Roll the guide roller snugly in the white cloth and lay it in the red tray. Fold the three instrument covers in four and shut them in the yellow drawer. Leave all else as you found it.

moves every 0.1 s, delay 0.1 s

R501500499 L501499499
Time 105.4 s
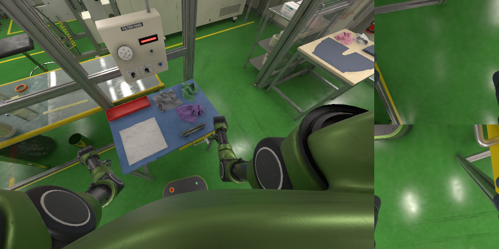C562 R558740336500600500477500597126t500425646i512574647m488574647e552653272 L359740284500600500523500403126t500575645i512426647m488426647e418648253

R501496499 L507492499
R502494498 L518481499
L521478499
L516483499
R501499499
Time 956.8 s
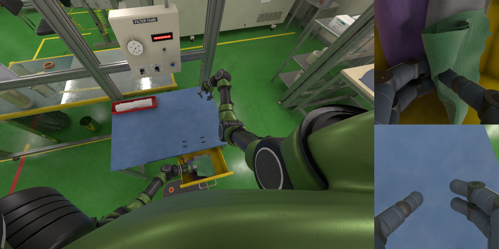C562 R534688408498600509598504481030t500476646i512523647m488523646e552637313 L514745289557581514579441519000t500510643i512492645m488495645e437653221

L500500499
hold
Lt500487493i500510495m500509495
Lt500501500i500497500m500494500
Lt500513502i500486501m500483501
Lt500516503i500484502m500481502
Lt500516503i500485502m500484502
Lt500507501i500493501m500493501
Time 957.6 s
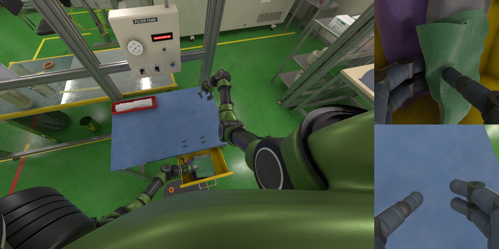C562 R534688408498600509598504481030t500476646i512523647m488523646e552637313 L514745289557581514579441519024t500521645i512480646m488480646e437653221

Li500498500
hold
Lt500499500
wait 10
L496493498500500501500
L492487497500500502500
L489482496
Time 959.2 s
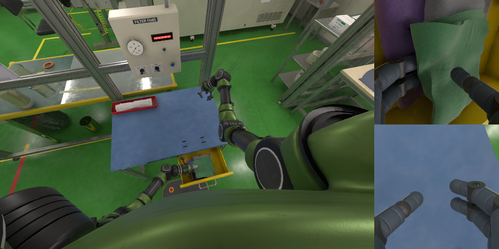C562 R534688408498600509598504481030t500476646i512523647m488523646e552637313 L514744289557581514579442519032t500525646i512476647m488476646e436653219

L489480497500500502500
L491479497499500503500
L494478498499500504500
L496478499499500504500
L498477500499500504500
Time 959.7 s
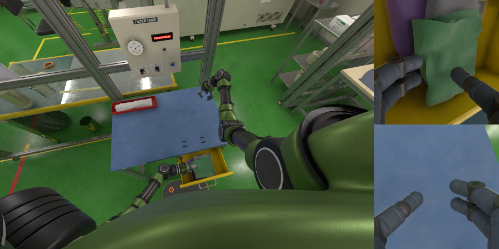C562 R534688408498600509598504481030t500476646i512523647m488523646e552637313 L510735288553584513582446520032t500525646i512476647m488476646e433651212

L500477500499500504500
L501476500499500505500
L502477500499500505500
L501478500499500505500
L501484500
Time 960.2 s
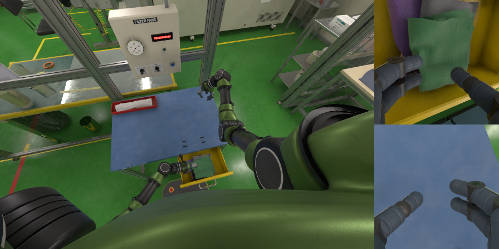C562 R534688408498600509598504481030t500476646i512523647m488523646e552637313 L510725288547588511585452521032t500525646i512476647m488476646e431650209

hold
L500497499
hold
hold
R500497499 L500497499
R500491499e500491500 L500491499e501492501
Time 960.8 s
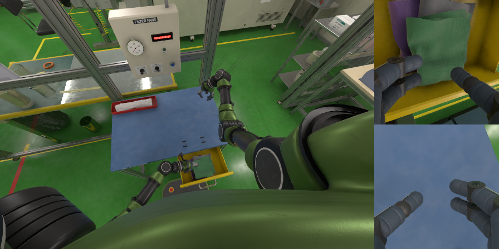C562 R534688408498600509598504481030t500476646i512523647m488523646e552637313 L510723288546588511586453521032t500525646i512476647m488476646e430650208

R500484499e500484500 L500484499e501485501
R500480499e500479500 L500481499e501480501
R500484498e500483500 L500485499e501484501
hold
hold
